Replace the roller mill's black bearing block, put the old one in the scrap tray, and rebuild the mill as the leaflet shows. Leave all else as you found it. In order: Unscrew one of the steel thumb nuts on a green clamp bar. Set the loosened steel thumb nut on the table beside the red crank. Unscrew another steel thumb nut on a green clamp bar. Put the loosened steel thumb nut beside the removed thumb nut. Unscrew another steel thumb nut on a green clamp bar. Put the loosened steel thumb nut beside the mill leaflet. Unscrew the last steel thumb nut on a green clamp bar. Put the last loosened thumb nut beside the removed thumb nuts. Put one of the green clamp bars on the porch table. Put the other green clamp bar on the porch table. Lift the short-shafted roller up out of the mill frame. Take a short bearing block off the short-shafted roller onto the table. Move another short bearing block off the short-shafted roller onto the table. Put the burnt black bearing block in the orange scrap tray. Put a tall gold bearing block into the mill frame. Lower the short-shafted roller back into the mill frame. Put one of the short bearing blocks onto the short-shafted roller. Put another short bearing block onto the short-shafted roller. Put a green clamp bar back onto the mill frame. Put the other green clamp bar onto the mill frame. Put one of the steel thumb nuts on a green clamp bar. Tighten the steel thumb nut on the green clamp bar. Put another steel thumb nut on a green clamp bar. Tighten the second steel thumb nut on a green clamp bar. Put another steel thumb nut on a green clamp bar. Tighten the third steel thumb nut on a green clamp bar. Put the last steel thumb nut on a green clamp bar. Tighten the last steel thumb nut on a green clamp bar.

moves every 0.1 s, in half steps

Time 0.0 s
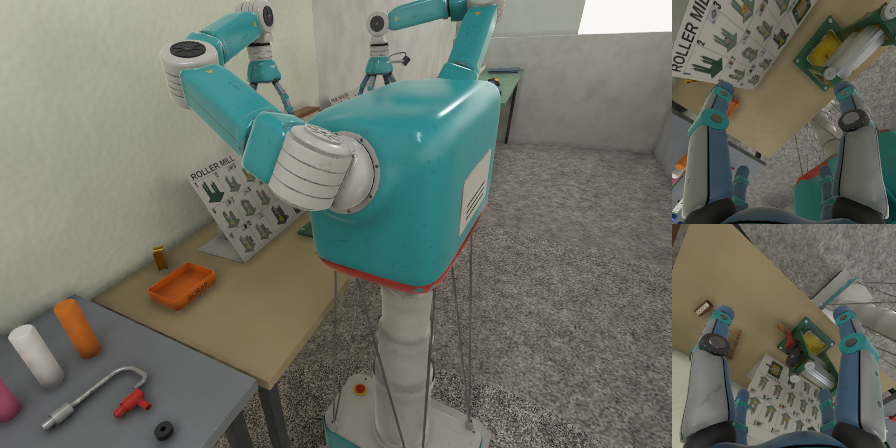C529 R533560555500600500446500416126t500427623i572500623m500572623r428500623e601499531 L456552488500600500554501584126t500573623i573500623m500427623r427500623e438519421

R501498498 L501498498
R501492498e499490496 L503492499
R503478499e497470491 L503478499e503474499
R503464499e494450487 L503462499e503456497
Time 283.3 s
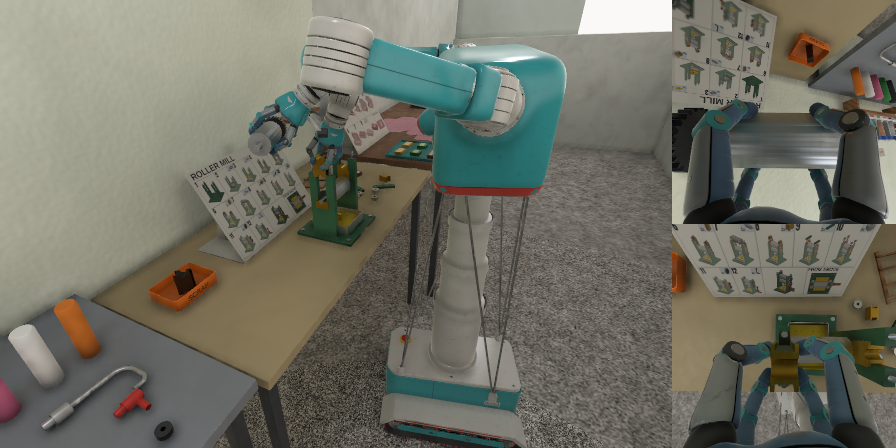C529 R485593503465591520590528533031t500478623i524500623m500523623r477500622e522531561 L458562465425566503542551425073t500544623i545500623m500458623r457500623e502514392

Rt501520490m505471483r526501485 Lt501479495m510533489
Rt501520490i470501482m505471483r526501485 Lt501479495m510533489
Rt501520490i470501482m505471483r526501485 Lt501479496m510533489
Rt501520490m505471483r526501485 Lt501479496m510533489
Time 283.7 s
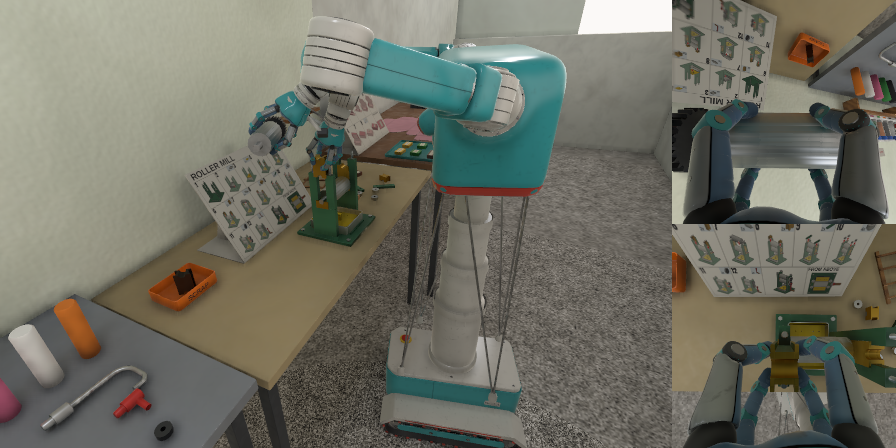C529 R485593503465591520590528533031t500478623i524500623m500523623r477500622e522531561 L458562465425566503542551425073t500544623i545500623m500458623r457500623e502514392

Rt501520490m505471483r526501485 Lt501479496m510533489
R506494500t501520490m505471483r526501485 Lt501479496m510533489
Rt501520490m505471483r526501485 Lt501479496m510533489
Rt501520490m505471483r526501485 Lt501479495m510533489
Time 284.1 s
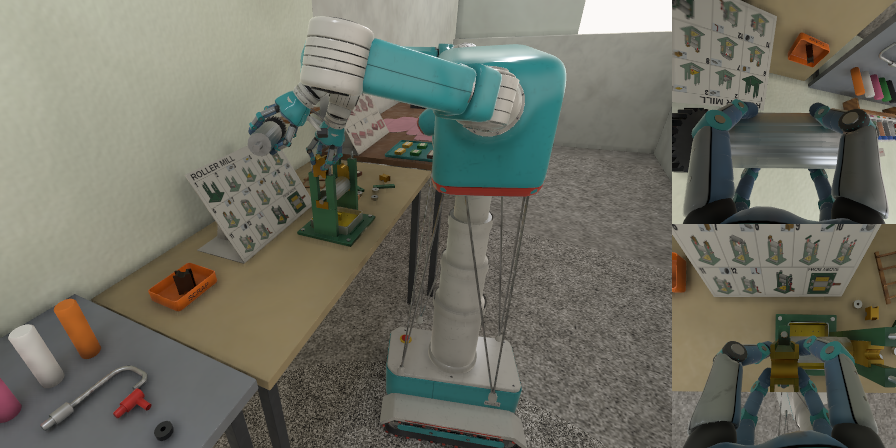C529 R485593503465591520590528533031t500478623i524500623m500523623r477500622e522531561 L458562465425566503542551425073t500544623i545500623m500458623r457500623e502514392

Rt501520490m505471483r526501485 Lt501479495m510533489
Rt501520490m505471483r526501485 Lt501479496m510533489
Rt501520490i470501482m505471483r526501485 Lt501479496m510533489
R506506500t501520490i470501482m505471483r526501485 Lt501479496m510533489
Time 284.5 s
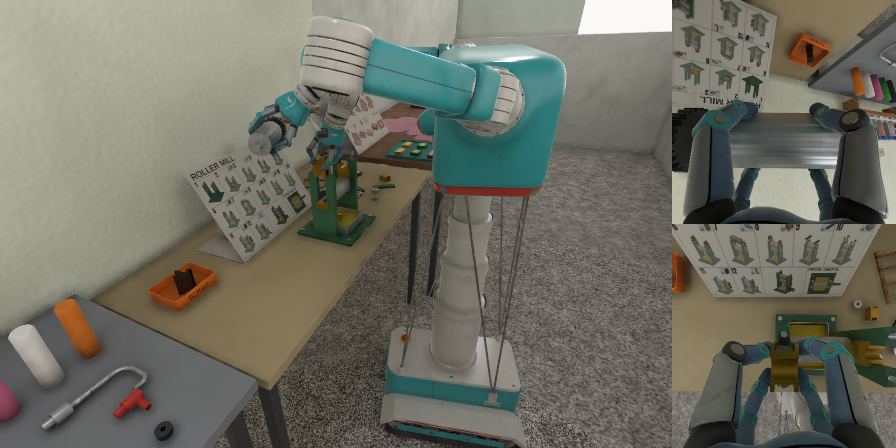C529 R485593503465591520590528533031t500478623i524500623m500523623r477500622e522531561 L458562465425566503542551425073t500544623i545500623m500458623r457500623e502514392

R504522499t501520490i470501482m505471483r526501485 Lt501479496m510533489
R505536497t501520490i470501482m505471483 Lt501479496m510533489
R505542497t501520490i470501482m506471483 Lt501479495m510533489
R506546500t501520490i470501482m506471483 Lt501479495m510533489
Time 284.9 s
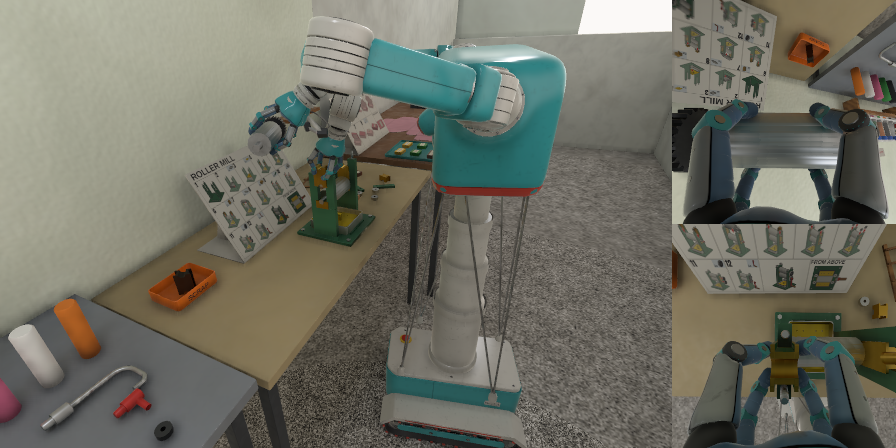C529 R485602503465591520590528533031t500478623i524500623m500523623r477500622e521535560 L457562465425566503542551425073t500544623i545500623m500458623r457500623e502514392

R506546500t501520490i470501482m506471483 L506492500t501479496m510533489
R504542499t501520490i470501482m506471483 Lt501479496m510533489
R505534497t501520490m506471484r526501486 Lt501479496m510533489
R505522497t501520490i470501482m506471483 Lt501479496m510533489
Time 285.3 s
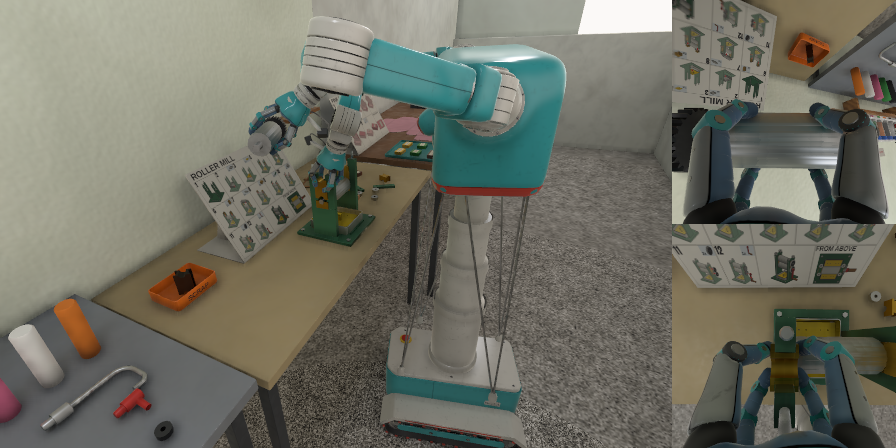C529 R485611503465591520590528533031t500478623i524500623m500523623r477500622e521541559 L458562465425566503542551425073t500544623i545500623m500458623r457500623e502514392

R505512497t501520490i470501482m506471483 Lt501479496m510533489
R504506499t501520490i470501482m506471483 Lt501479496m510533489
Rt501520490i470501482m506471483 Lt501479495m510533489
Rt501520490i470501482m506471483 Lt501479495m510533489
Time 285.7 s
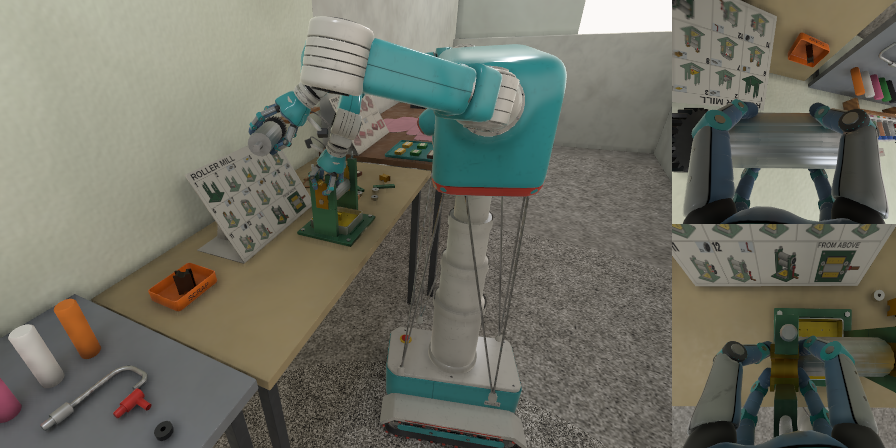C529 R485613503465591520590528533031t500478623i524500623m500523623r477500622e521542559 L458562465425566503542551425073t500544623i545500623m500458623r457500623e502514392

Rt501520490i470501482m506471483 Lt501479496m510533489
R504498499t501518491i473501485m502474486r523501488 Lt501479496m510533489
Rt500508497i487500495m503487495r511500496 Lt501479496m510533489
Rt500499500i501500500m500501500r499500500 Lt501479496m510533489
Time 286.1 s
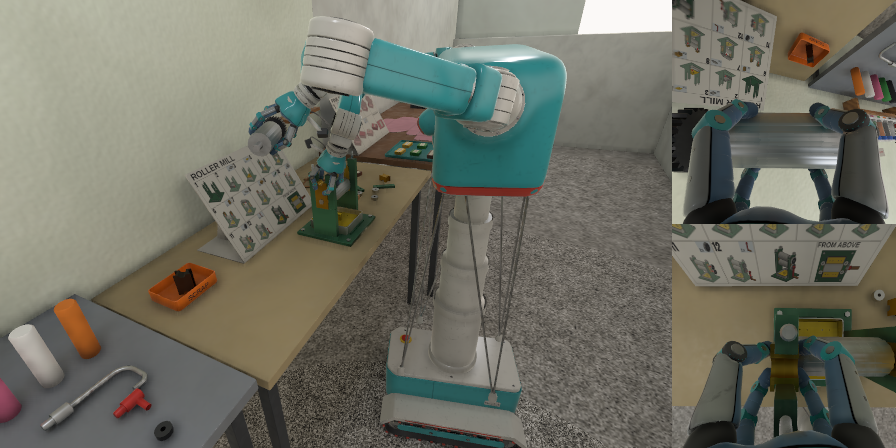C529 R485613503465591520590528533033t500477623i524500623m500523623r476500622e521543559 L458562465425566503542551425073t500544623i545500623m500458623r457500623e502514392

Rt500498500i502500500m500502500r498500500 Lt501479496m510533489
Rt500498500i502500500m500503500r498500500 Lt501479496m510533489
Rt500497500i503500500m500503500r497500500 Lt501479495m510533489
Rt500491500i508500500m500508500r492500500 Lt501479495m510533489
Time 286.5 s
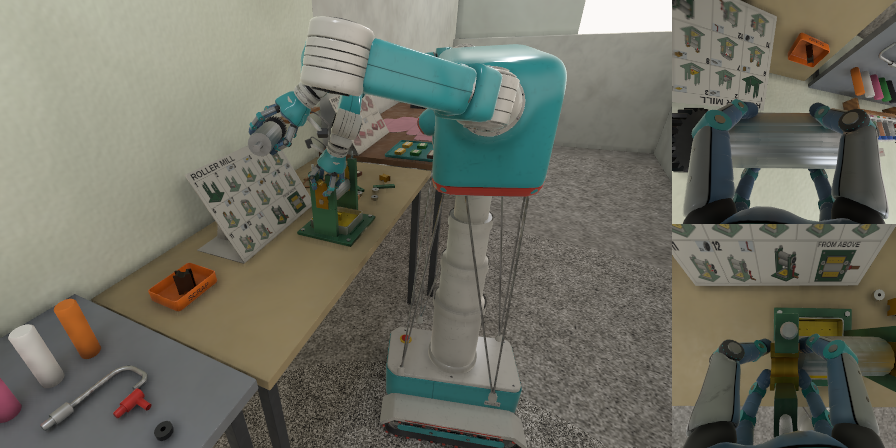C529 R485613503465591520590528533039t500474623i527500623m500527623r474500623e521543559 L458562465425566503542551425073t500544623i545500623m500458623r457500623e502514392

Rt500490499i509500500m500508500r490500500 Lt501479496m510533489
Rt500494500i505500500m500505500r494500500 Lt501479496m510533489
Rt500499500i501500500r498500500 Lt501479496m510533489
Lt501479496m510533489
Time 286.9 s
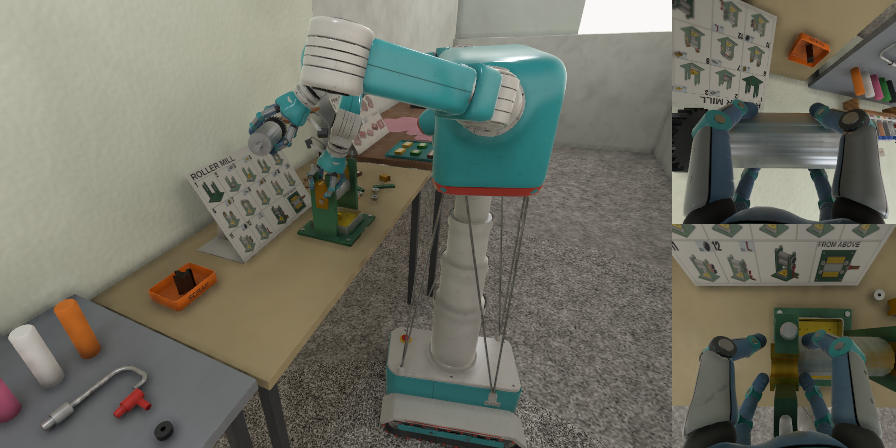C529 R485613503465591520590528533054t500466623i534500623m500533623r466500623e521543559 L458562465425566503542551425073t500544623i545500623m500458623r457500623e502514392

Lt501479496m510533489
Lt501479496m510533489
Lt501479496m510533489
Lt501479495m510533489
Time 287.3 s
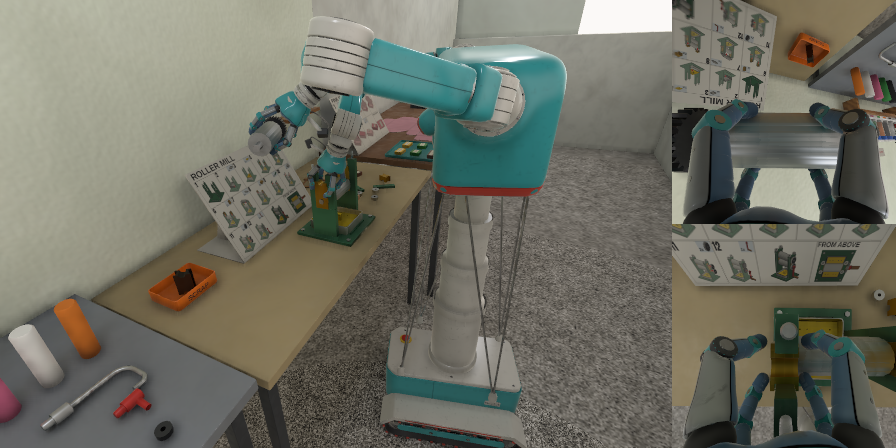C529 R485613503465591520590528533053t500467623i534500623m500533623r466500623e521543559 L458562465425566503542551425073t500544623i545500623m500458623r457500623e502514392

Lt501479495m510533489
R504486499 Lt501479496m510533489
R504470499 Lt501479496m510533489
R504452501 Lt501479496m510533489
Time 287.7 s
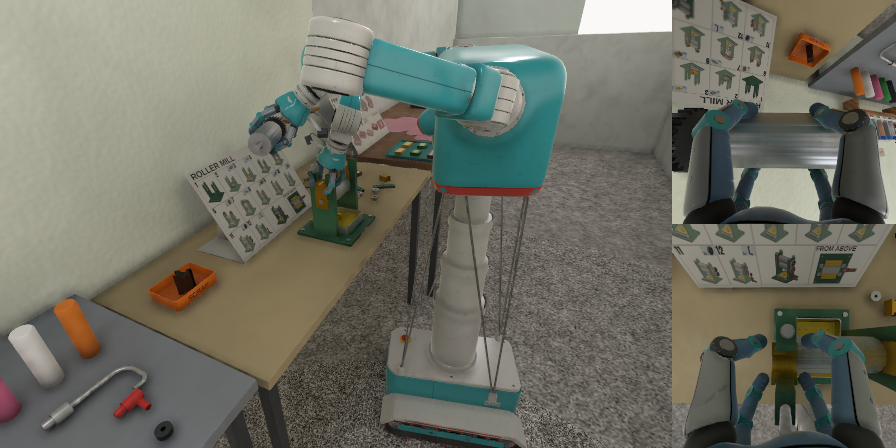C529 R485609503465591520590528533053t500467623i534500623m500533623r466500623e521541559 L458562465425566503542551425073t500544623i545500623m500458623r457500623e502514392

R504436501 Lt501479496m510533489
R503428499 Lt501479496m510533489
R504428499 Lt501479496m510533489
R506432502499500496500 Lt501479496m510533489
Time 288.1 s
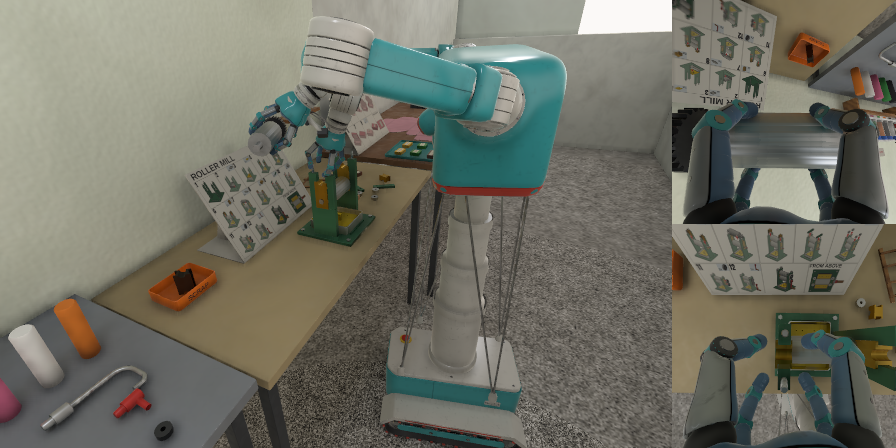C529 R485594503465592520590527533053t500467623i534500623m500533623r466500623e522533561 L458562465425566503542551425073t500544623i545500623m500458623r457500623e502514392

R506438508496500492500 Lt501479495m510533489
R510448516490500484500 Lt501479495m510533489
R514454521487500477500 Lt501479496m510533489
R515460526484500472500 Lt501479496m510533489
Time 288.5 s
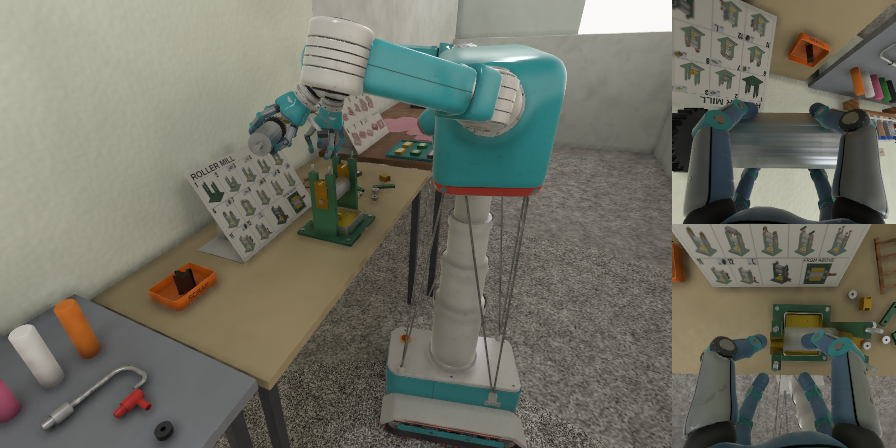C529 R487584506478597512593518531053t500467623i534500623m500533623r466500623e522528567 L458562465425566503542551425073t500544623i545500623m500458623r457500623e502514392

R515462526485498470500 Lt501479496m510533489
R513464523486498472500 Lt501479496m510533489
R513470519488500477500 Lt501479496m510533489
R510478514493500483500 Lt501479496m510533489
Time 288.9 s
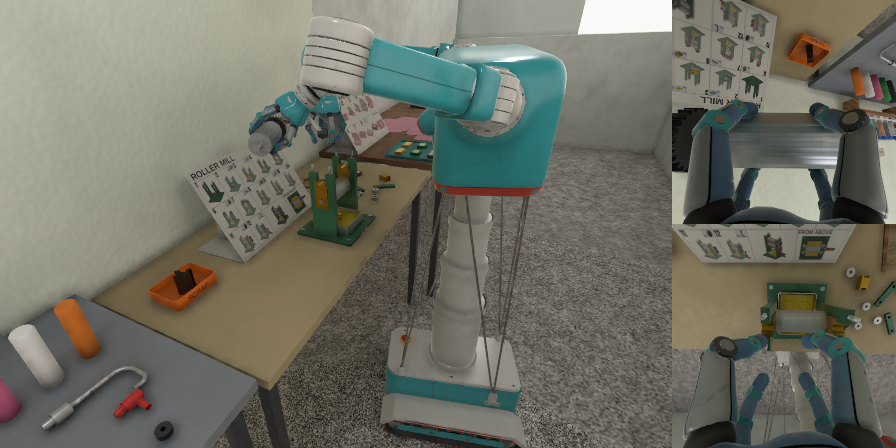C529 R489577511496600502595503531053t500467623i534500623m500533623r466500623e524528574 L458562465425566503542551425073t500544623i545500623m500458623r457500623e502514392

R508484509495500488500 Lt501479496m510533489
R505490504 Lt501479496m510533489
Lt501479495m510533489
Lt501479495m510533489
R504498501 Lt501479496m510533489
Lt501479496m510533489
Rt500497501i505500501m500503501r495500502 Lt501479496m510533489
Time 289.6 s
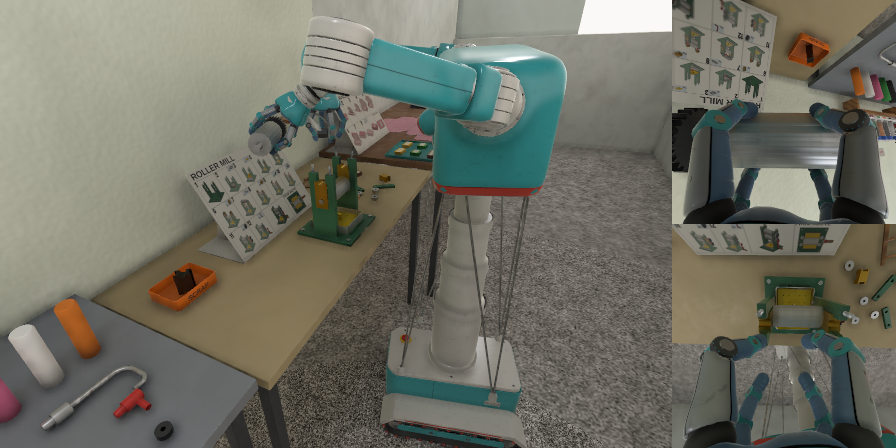C529 R490576512500600500595500531053t500467623i534500623m500533623r466500623e524528575 L458562465425566503542551425073t500544623i545500623m500458623r457500623e502514392

Rt500486503i522500502m500514503r478500503 Lt501479496m510533489
Rt500474503i545500496m500528503r460500499 Lt501479496m510533489
Rt500469500i553500487m500534499r452500490 Lt501479496m510533489
Rt500475497i541500484m500527497r463500487 Lt501479496m510533489
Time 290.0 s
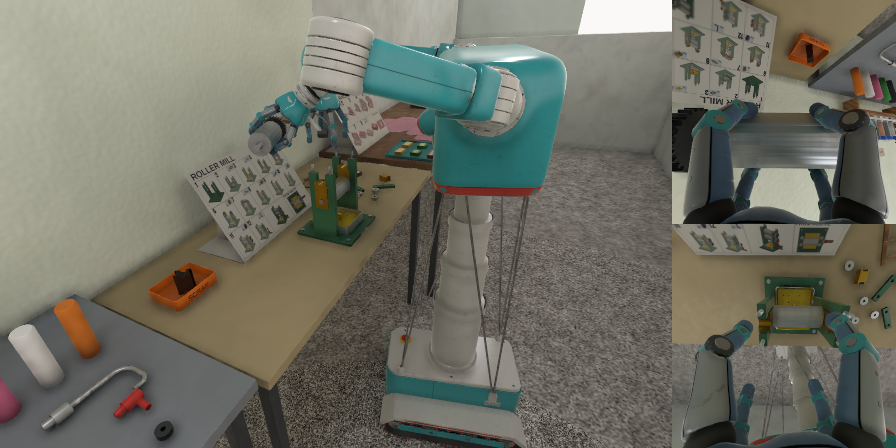C529 R490576512500600500595500531102t500442627i573500622m500558627r430500624e524528575 L458562465425566503542551425073t500544623i545500623m500458623r457500623e502514392

Rt500485496i518500490r481500490 Lt501479496m510533489
Rt500493498i508500494m500506498r490500493 Lt501479496m510533489
Ri503500497r492500494 Lt501479496m510533489
Rt500501500i505500496m500499499r493500494 Lt501479496m510533489
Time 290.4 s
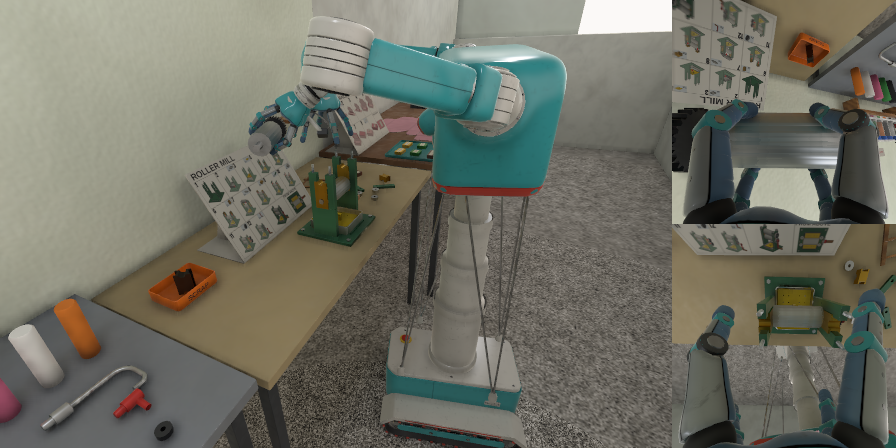C529 R490576512500600500595500531126t500427623i592500612m500572623r408500612e524528575 L458562465425566503542551425073t500544623i545500623m500458623r457500623e502514392

R510500509t500513500m500490500 Lt501479495m510533489
R519504525500498500500m500489500 Lt501479495m510533489
R530510550500496500500t500511500m500489500 Lt501479496m510533489
R542516572500496500500t500507499m500490499 Lt501479496m510533489
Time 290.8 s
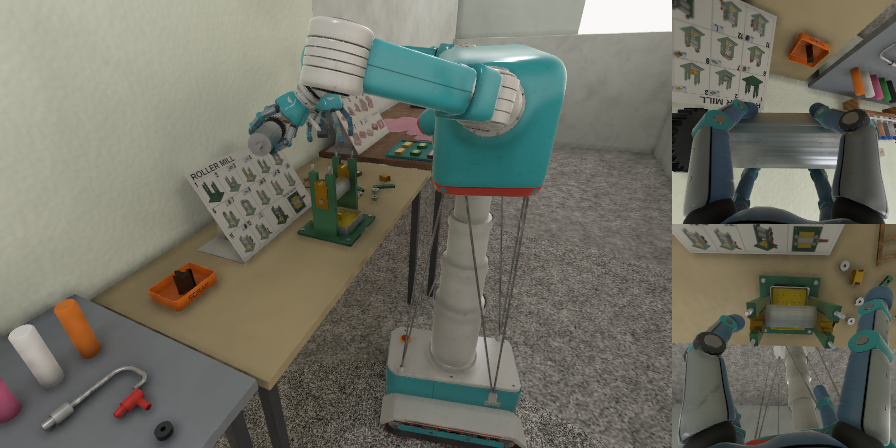C529 R493578517500600500595500532108t500440623i595500610m500561624r407500612e525529581 L458562465425566503542551425073t500544623i545500623m500458623r457500623e502514392

R548518585500494500500t500505500m500489500 Lt501479496m510533489
R553520591500494500500t500505500i501500499m500489500 Lt501479496m510533489
R553520591500494500500t500505500m500488500 Lt501479496m510533489
R554522593500494500500t500507500m500489500 Lt501479496m510533489
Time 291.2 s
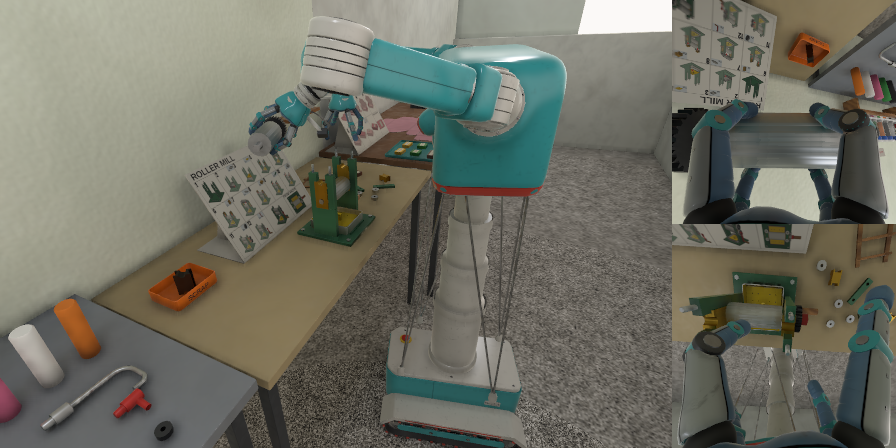C529 R502582534499600500593500536091t500446623i595500609m500550623r407500612e534532601 L458562465425566503542551425073t500544623i545500623m500458623r457500623e502514392

R553522591500492500500t500508500m500488500 Lt501479496m510533489
R553522591501492498500t500508500m500488500 Lt501479496m510533489
R551528588501494498500t500507500m500488500 L511494510502502501500t501479496m510533489
R550534586500494500500t500507500m500494500 L521498526502508501500t501479496m510533489
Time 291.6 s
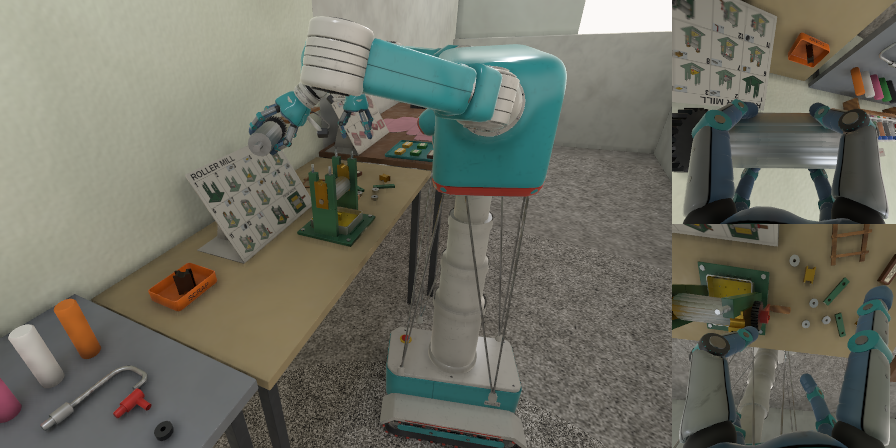C529 R515588556500600500591500541065t500456623i595500610m500535623r407500612e550534619 L458562465425566504541551425073t500544623i545500623m500458623r457500623e502514392

R548544585500492500500t500512500m500494500 L536502552503516499500t501479496m510533489
R547550582500492500500t500512500 L548506572503522499500t501479495m510533489
R544558577501494498500t500502499m500495499 L556510585503526499500t501479495m510533489
R542562572500494500500t500507498i499500500m500487496r498500498 L558510588504528501500t501479496m510533489
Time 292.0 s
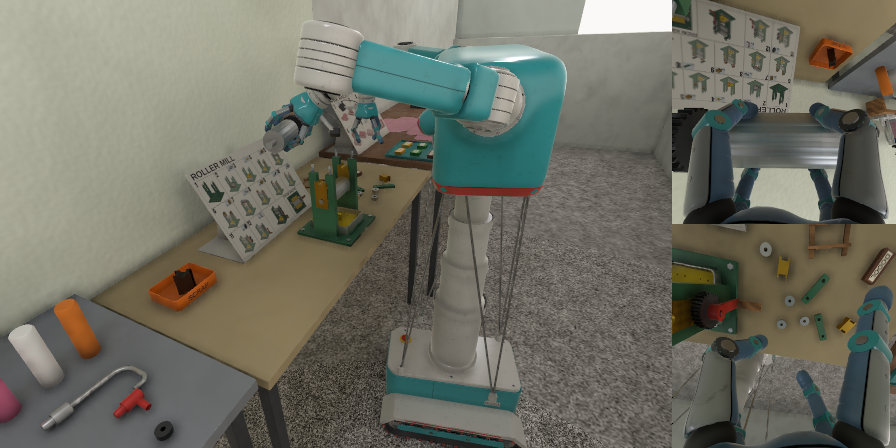C529 R525599573500600500589500546048t500468623i595500610m500529623r407500612e568537630 L467565480427567515530552420073t500544623i545500623m500458623r457500623e498515401

R540564570500494500500t500502500i501500499m500499500r496500497 L560510589504528501500t501479496m510533489
R542566570500494500500t500510498i501500499m500491497r497500498e572498523 L560512589504528501500t501479496m510533489
R540566572500494500500t500501501i503500497m500506502r496500496 L560514589505526504500t501479496m510533489
R540564572500494500500i503500497 L561518583505522504500t501479496m510533489
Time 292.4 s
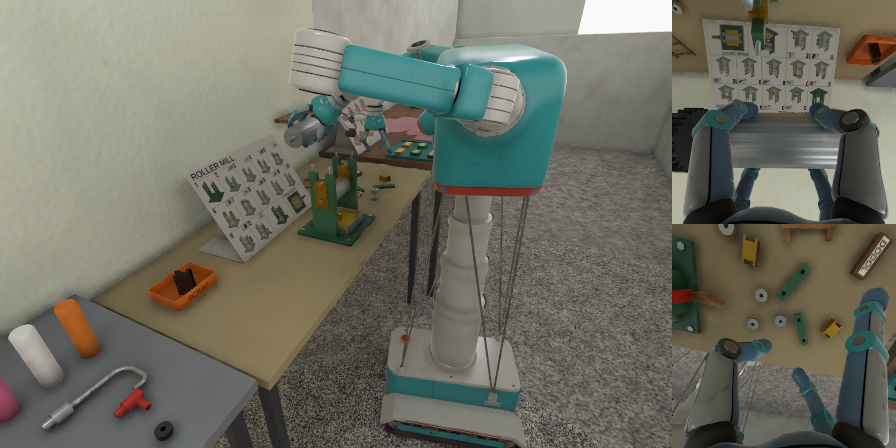C529 R533614589500600500587500550035t500474622i593500611m500522621r406500610e584538636 L479569499431565531513554417073t500544623i545500623m500458623r457500623e494518416

R540566572500494500500r498500498 L565524580503516503500t501479496m510533489
R540566570499494502500 L566528576t501479496m510533489
R539568569499492502500 L559534563t501479496m510533489
R537568567500492500500 L544536546t501479496m510533489
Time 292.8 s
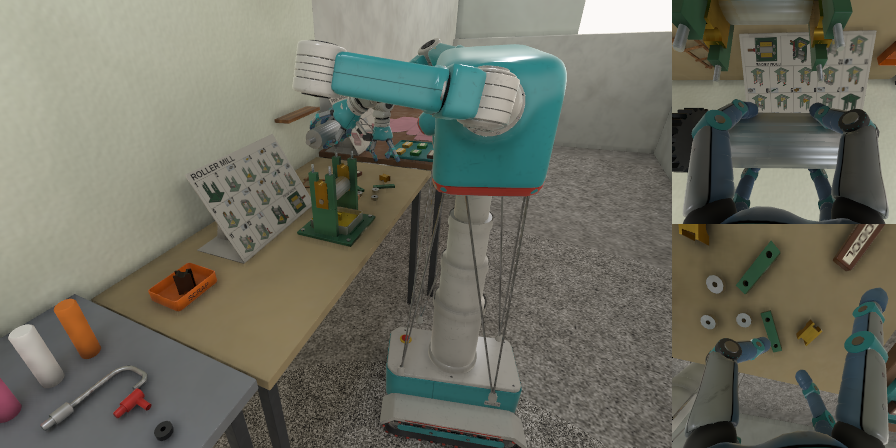C529 R542629604500600499584500555043t500471623i593500612m500528623r404500608e595538637 L492577516432564536506554416073t500544623i545500623m500458623r457500623e494523435

R531568554500494500500 L527540526t501479496m510533489
R523564539502496501500 L516546509t501479496m510533489
R514552521 L508546502t501479496m510533489
R508536509500498500500 L504542499t501479496m510533489
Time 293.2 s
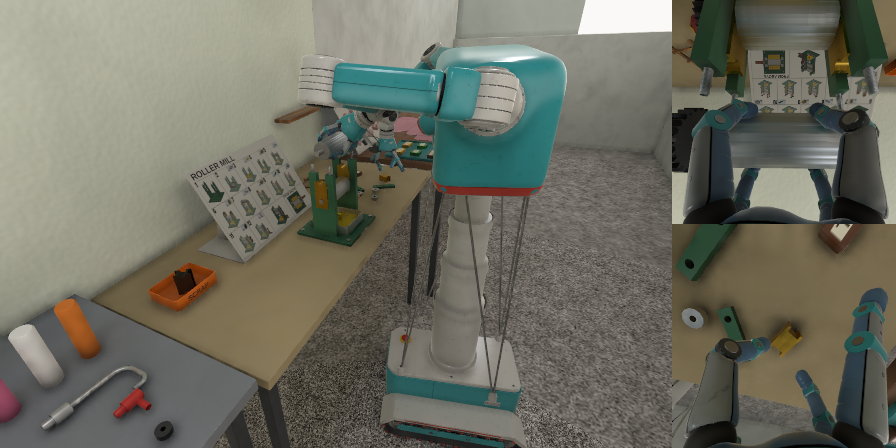C529 R548642614500600500582500558044t500471623i593500612m500528623r404500608e597543637 L495587519432564536506554416073t500544623i545500623m500458623r457500623e494530443

R504518501 L503536499t501479495m510533489
R502504501 L503530497t501479495m510533489
L505526497t501479496m510533489
R501498498 L504522499t501479496m510533489
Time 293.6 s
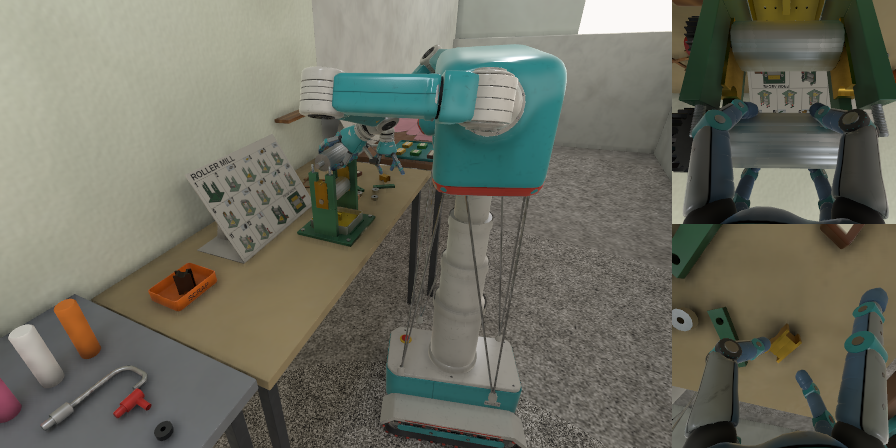C529 R548645614500600500581500558044t500471623i593500612m500528623r404500608e597544637 L495596519432564536506554416073t500544623i545500623m500458623r457500623e494535444

L504512499t501479496m510533489
Lt501479496m510533489
Lt501479496m510533489
Lt501479496m510533489
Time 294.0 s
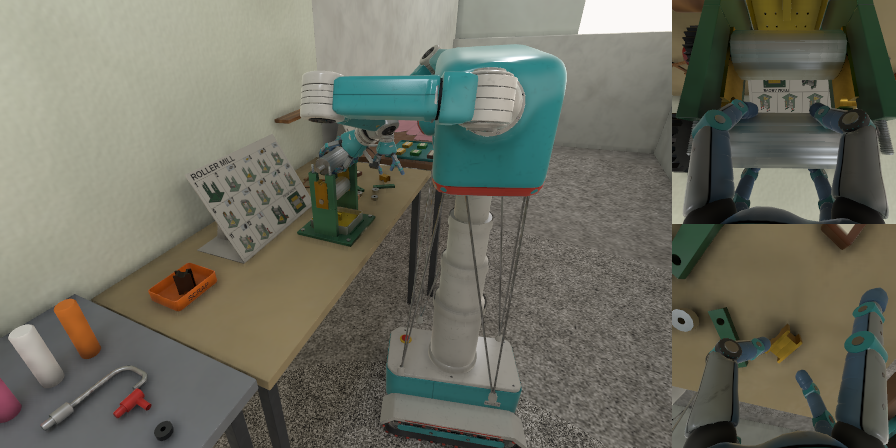C529 R548645614500600500581500558044t500471623i593500612m500528623r404500608e597544637 L495598519432564537506554416073t500544623i545500623m500458623r457500623e494537444

L503494499t501479496m510533489
Lt501479496m510533489
Lt501479496m510533489
Lt501479496m510533489
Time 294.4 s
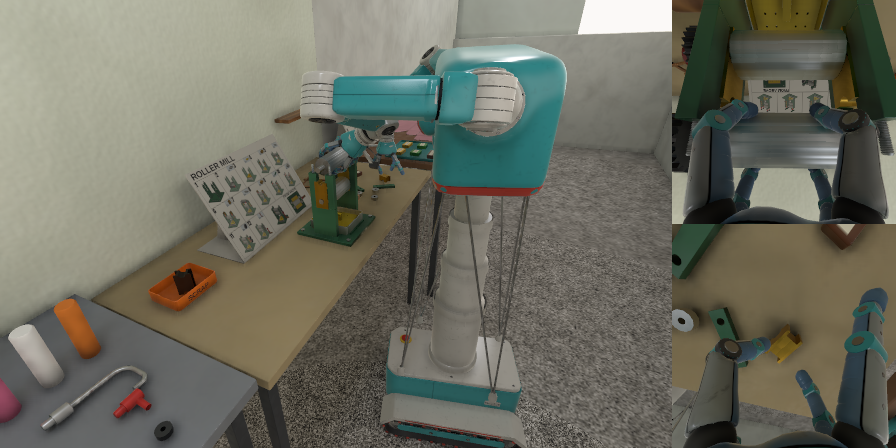C529 R548645614500600500581500558044t500471623i593500612m500528623r404500608e597544637 L495598519432564537506554416073t500544623i545500623m500458623r457500623e494537444

Lt501479496m510533489
R500498500 Lt501479496m510533489
Lt501479496m510533489
Lt501479496m510533489
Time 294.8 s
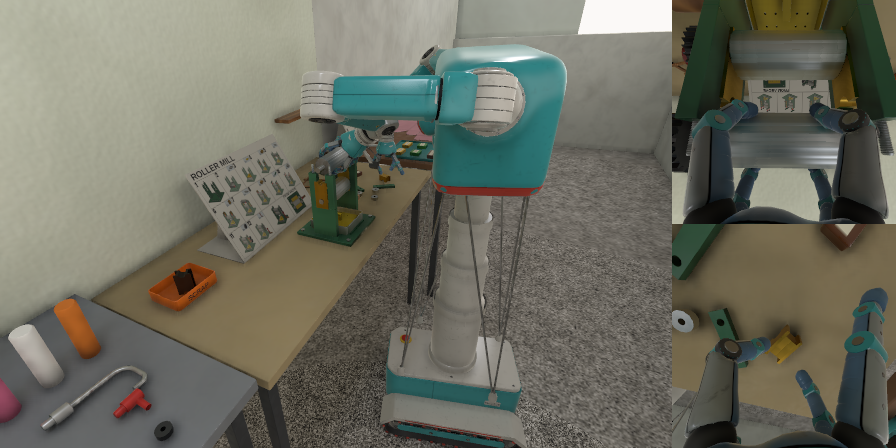C529 R547645614500600500581500558044t500471623i593500612m500528623r404500608e597544637 L495598519432564536506554416073t500544623i545500623m500458623r457500623e494537444

Lt501479496m510533489
Lt501479496m510533489
Lt501479496m510533489
L505498497t501479496m510533489
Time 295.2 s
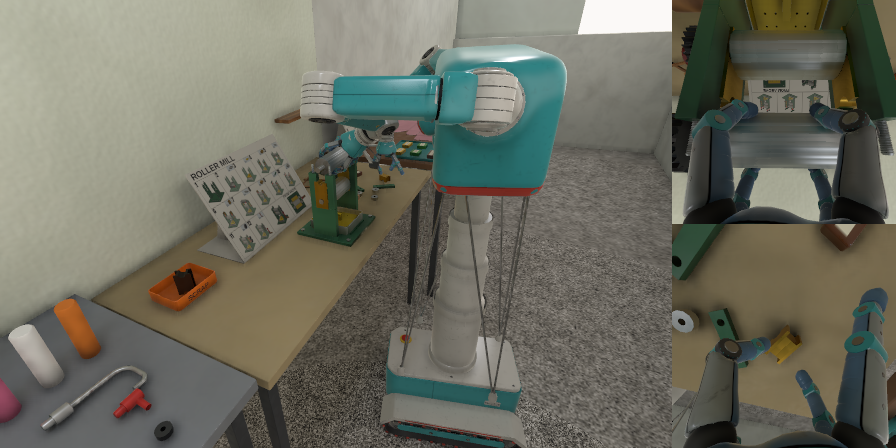C529 R547645614500600500581500558044t500471623i593500612m500528623r404500608e597544637 L495598519432564536506554416073t500544623i545500623m500458623r457500623e494537444

L508502496t501479495m510533489
L508504496t501479496m510533489
L505502497t501479496m510533489
L504504499t501479496m510533489
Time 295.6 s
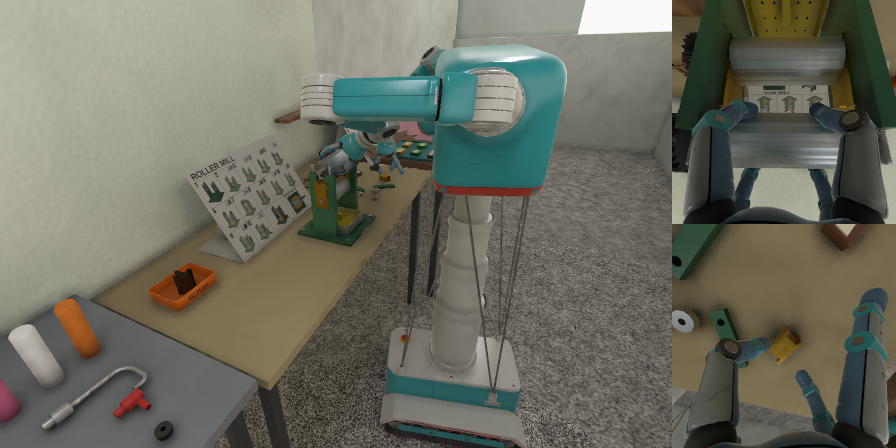C529 R547645614500600500581500558044t500471623i593500612m500528623r404500608e597544637 L495600519432564536506554416073t500544623i545500623m500458623r457500623e494538444

L504504499t501479496m510533489
L504504499t501479496m510533489
L504504499t501479495m510533489
L504504499t501479495m510533489
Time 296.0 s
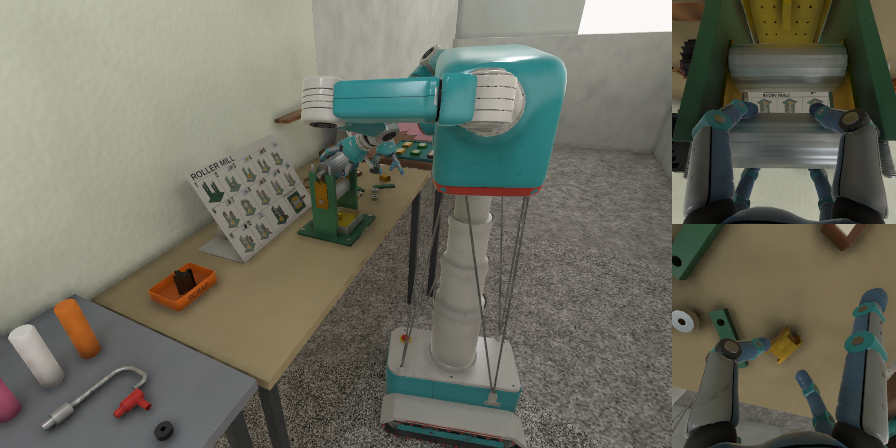C529 R547645614500600500581500558044t500471623i593500612m500528623r404500608e597544637 L496602519432564536506554416073t500544623i545500623m500458623r457500623e494540445

L503504499t501479496m510533489
L503504499t501479496m510533489
L505504497t501479496m510534489
L505502497t501479496m510534489
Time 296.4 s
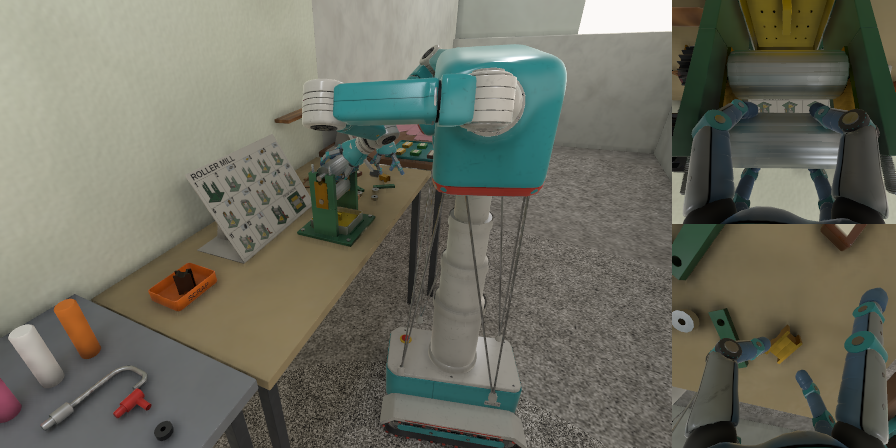C529 R547645614500600500581500558044t500471623i593500612m500528623r404500608e597544637 L496605519432564537506554416073t500544623i545500623m500458623r457500623e494541445

L503502499t501479496m510533489
L503504499t501479496m510533489
L504504499t501479496m510533489e501514498
L504504499t501479496m510533489
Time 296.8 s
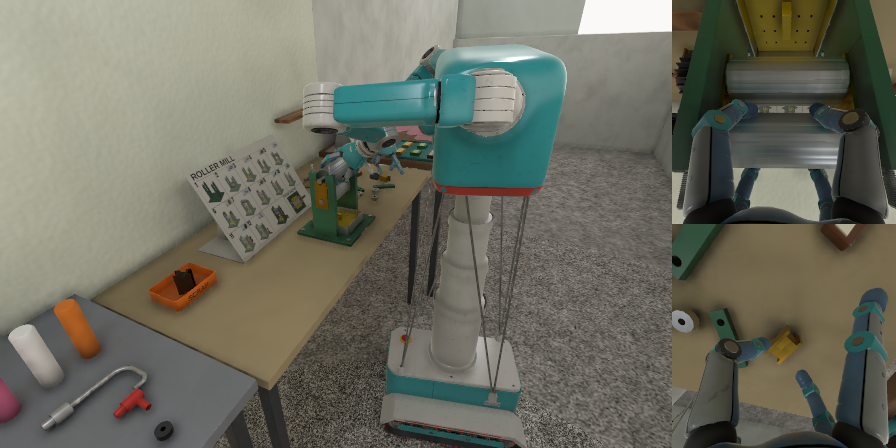C529 R547645614500600500581500558044t500471623i593500612m500528623r404500608e597544637 L496607519432564536506554416073t500544623i545500623m500458623r457500623e494543445

L503504499t501479496m510533489
L503504499t501479495m510534489
L504506499t501479495m510534489
L503494499502500501500t501479496m510534489
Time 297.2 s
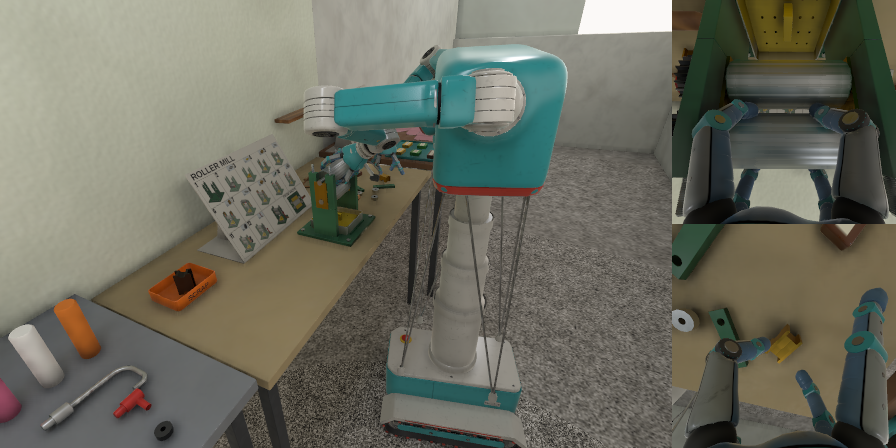C529 R548645614500600500581500558044t500471623i593500612m500528623r404500608e597544637 L496608519432563537506555417073t500544623i544500623m500458623r457500623e494544445

L503494499501500498500t501480496m510534489
Lt501480496m510534489
Lt501480496m510534489
Lt501480496m510534489
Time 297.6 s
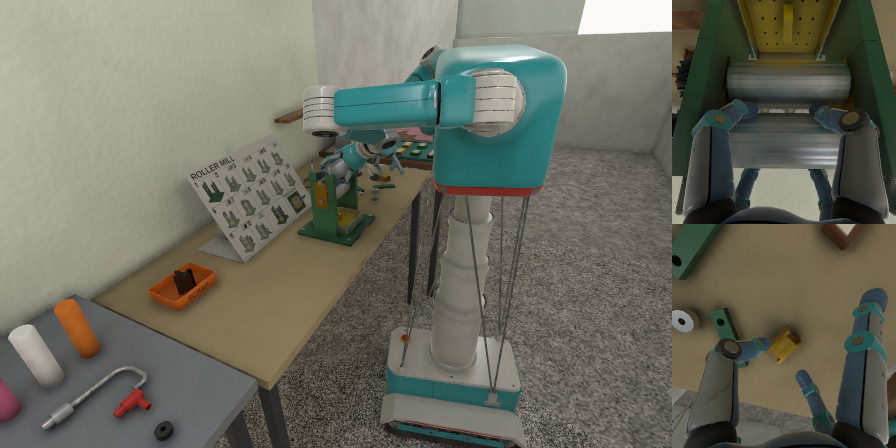C529 R548645614500600500581500558044t500471623i593500612m500528623r404500608e597544637 L496608519432564537507555417073t500544623i544500623m500458623r457500623e494544445

Lt501480496m510534489
L503494499t501480496m510534489
Lt501480496m510534489
Lt501480496m510534489
